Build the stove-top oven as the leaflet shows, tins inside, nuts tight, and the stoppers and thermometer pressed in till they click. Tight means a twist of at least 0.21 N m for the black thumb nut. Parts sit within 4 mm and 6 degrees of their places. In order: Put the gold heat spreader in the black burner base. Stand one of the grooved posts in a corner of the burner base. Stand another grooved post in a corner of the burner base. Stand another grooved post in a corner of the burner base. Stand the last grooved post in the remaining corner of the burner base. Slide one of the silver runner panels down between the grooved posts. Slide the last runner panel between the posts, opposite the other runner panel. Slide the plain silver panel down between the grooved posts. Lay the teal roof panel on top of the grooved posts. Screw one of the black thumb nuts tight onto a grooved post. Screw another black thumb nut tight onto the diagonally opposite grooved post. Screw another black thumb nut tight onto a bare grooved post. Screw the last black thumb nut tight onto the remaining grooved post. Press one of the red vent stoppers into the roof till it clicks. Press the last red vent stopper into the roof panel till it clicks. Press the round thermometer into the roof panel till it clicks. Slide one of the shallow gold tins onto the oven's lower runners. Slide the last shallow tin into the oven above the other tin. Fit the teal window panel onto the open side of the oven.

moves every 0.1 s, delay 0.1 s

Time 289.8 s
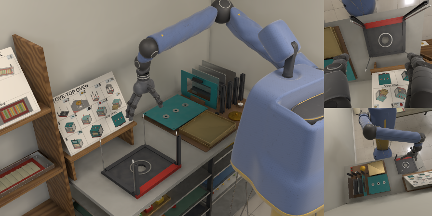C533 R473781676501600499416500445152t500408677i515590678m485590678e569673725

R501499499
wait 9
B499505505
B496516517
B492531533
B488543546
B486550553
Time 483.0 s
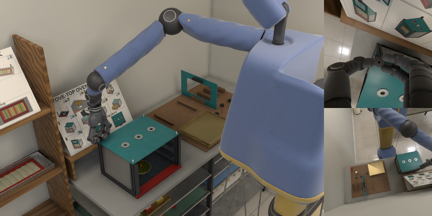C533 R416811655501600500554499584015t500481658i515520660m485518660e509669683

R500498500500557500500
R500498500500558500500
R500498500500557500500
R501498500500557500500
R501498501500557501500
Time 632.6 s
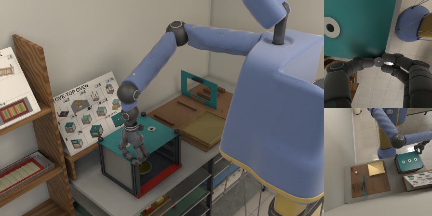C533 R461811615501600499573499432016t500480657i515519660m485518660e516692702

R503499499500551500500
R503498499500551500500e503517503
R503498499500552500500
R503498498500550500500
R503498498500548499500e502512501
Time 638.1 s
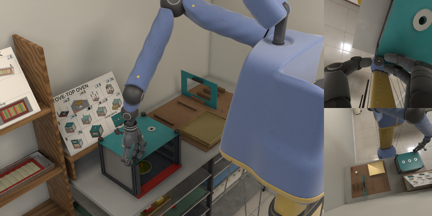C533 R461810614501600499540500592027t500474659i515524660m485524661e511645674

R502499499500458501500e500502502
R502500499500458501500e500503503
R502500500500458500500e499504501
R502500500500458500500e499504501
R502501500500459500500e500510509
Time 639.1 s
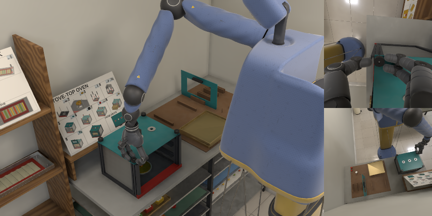C533 R462811614501600499427501568027t500474659i515524660m485524661e511649678

Rt500505500i500495500m500494500e500505504
Re501508509
Rt500505500i500495500e501510510
Rt500503500i500495500m500500499
R501499499t500499500i500500499
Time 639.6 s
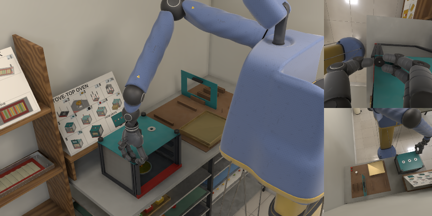C533 R462811614501600499427501569018t500479659i515520660m485520661e511652680

Rt500503497i500496498m500494497
Rt500509494i500492495m500489495
Rt500508495i500492496m500491496
R502498499500505500500t500508496i500491496m500490496e501510509
R501498498500519500500t500510495i500489495m500489495e501514512
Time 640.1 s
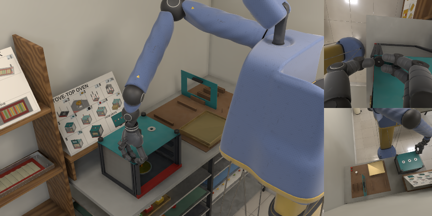C533 R462811614501600500427501569015t500480657i515519660m485518660e511652680

R501499499500534500500t500512494i500488494m500487494e501515512
R501499498500545500500t500514492i500486493m500486493
R500499498500552500500t500515491i500485492m500484492
R500499499500555500500i500485491
R500499499500555500500
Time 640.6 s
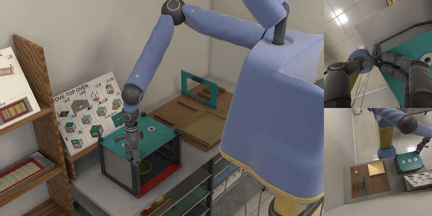C533 R461811614501600500480501598015t500481658i515518660m485518660e512660687

R500499499500555500500m500484491
R500499499500554500500
R500499500500553500500e504525514
R500499500500553500500
R500499500500552500500
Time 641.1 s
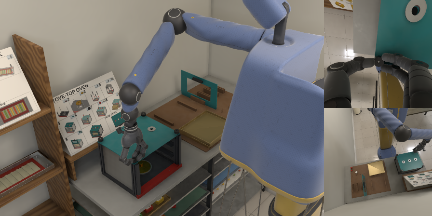C533 R461811614501600499571500571015t500481658i515518660m485518660e514674695

R500499500500552500500
R500499500500552500500
R500499500501552500500
R501499500501552500500
R501499500500551500500e503518506
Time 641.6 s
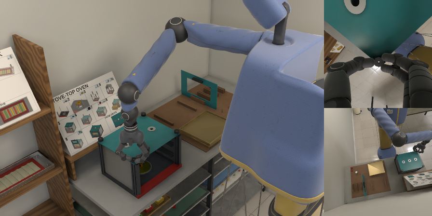C533 R461811615501600499599499485015t500481658i515518660m485518660e516687700

R501499501500551500500
R502498501500552500500
R502498500500552500500
R502498500501551500500
R502498500501550500500
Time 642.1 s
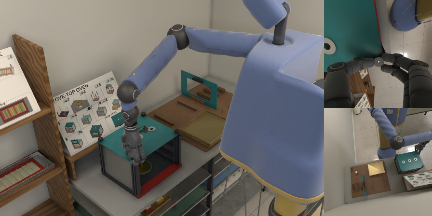C533 R461811615501600498546498411015t500481658i515518660m485518660e518697703

R502498500500549500500e503513503
R502498499500547500500
R502498499500546500500e500505499
R502498499500546500500e500500500
R502498499500546500500e498489499
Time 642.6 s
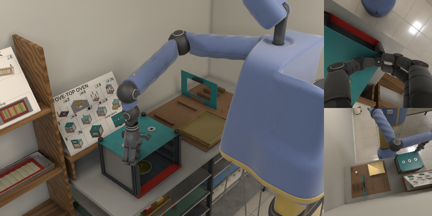C533 R461811615500600499463499407015t500481658i515518660m485518660e519704704

R502498499500544499500e495478496
R501499499500540499500t500515492m500482490e493466493
R501499499500528500500e496471496
R500499500500514500500i500488492m500480489
Rt500517492i500487493m500477488
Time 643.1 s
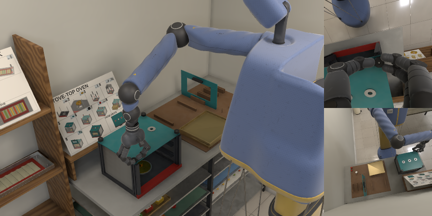C533 R462811615501600499412500452015t500481658i515515659m485521661e517692702

R500499502
hold
R500499502500515501500i500490494
R500500501500535501500t500515491
R500500501500534500500t500514492i500492495m500478488
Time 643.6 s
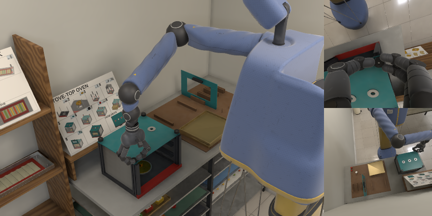C533 R462811614501600500408500462013t500481659i515513659m485521661e516692702

R501500502t500513493i500498500m500480489
R501500502500505500500t500512493i500502502m500481489
Rt500510494i500504502
Rt500510495i500505503m500482490
Rt500508496m500483491
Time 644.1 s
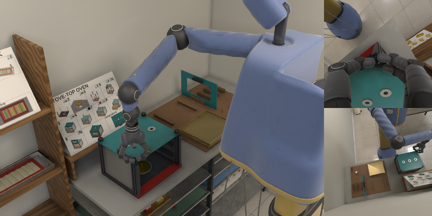C533 R462811614500600499400500491011t500482659i515508656m485522662e517696702

Rt500504498i500502501m500492496
Rt500499500i500501500m500499500
Rt500498500i500502500m500502500
Rt500496500i500503500m500503500
Rt500496500i500505500m500504500
Rt500490502i500517503m500509499
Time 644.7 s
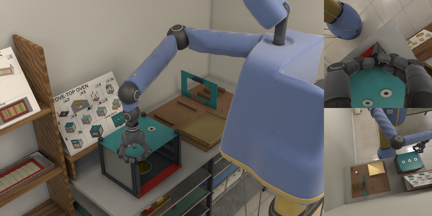C533 R462811614500600499400500491014t500480658i515508655m485524662e517696702

Rt500491500i500521504m500509498
R500499502t500493500i500526505m500504498
Ri500523505m500499499
Ri500507502
R501499498i500497501
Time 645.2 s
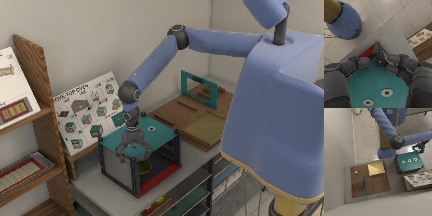C533 R462811615500600500400500492041t500469659i515533659m485531660e517696703

Ri500493500
hold
hold
R500491499e499483499
R501479500e498465499
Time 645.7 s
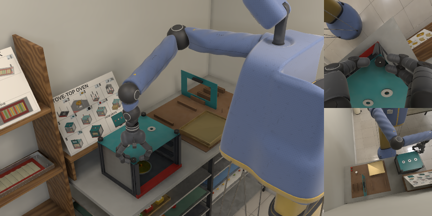C533 R462811615500600499400500492038t500469659i515530660m485530660e517696703

R504462503e503458505
R509452507e509462512
R519450520
R531460534
R542481544e536466542
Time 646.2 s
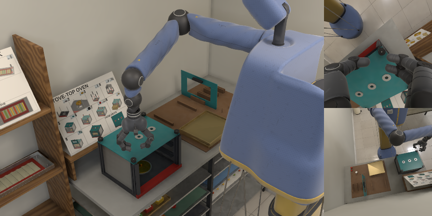C533 R465793619500600500400500492038t500469659i515530660m485530660e520677707

R546495549e539452538
R547504550e542466540
R548508549e545489544
R547509549e548501546
R546509550e551504545
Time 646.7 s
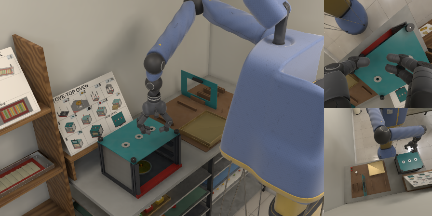C533 R488790644499600500400499491038t500469659i515530660m485530660e540662729

R546510549e554505544
R547510548500501499500e556506540
R544509545e555504535
R539508541e555513533
R538507540e557517531
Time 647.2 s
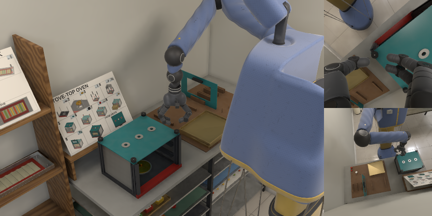C533 R511796670500600499400500492038t500469659i515530660m485530660e568664750

R541508543e562514529
R544509547e567508526
R546509547e571507523
R546509548e575508520
R546509548e575507515
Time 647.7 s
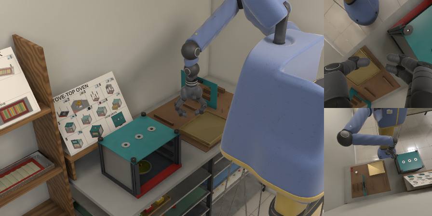C533 R533800694500600499400500492038t500469659i515530660m485530660e601669765

R546509548e575508510
R546509548501501499500e577508507
R545509548e574510502
R545509548e572509498
R545509548e573509495
